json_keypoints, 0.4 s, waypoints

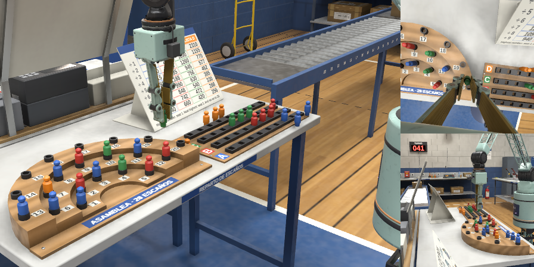R 647 406 984, 0 -2 -100, 0 -100 2, 20. Base. Camera -308 1374 1487, 59 -71 -39, -76 -64 0
{"arm": {"points": [647.6, 408.4, 1104.0, 647.1, 426.6, 983.7, 647.1, 386.2, 984.4]}, "base": [0.0, 0.0, 0.000]}

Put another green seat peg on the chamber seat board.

{"arm": {"points": [660.5, 556.4, 1111.2, 660.3, 572.0, 991.2, 660.4, 541.1, 991.2]}, "base": [0.0, 0.1, 0.000]}
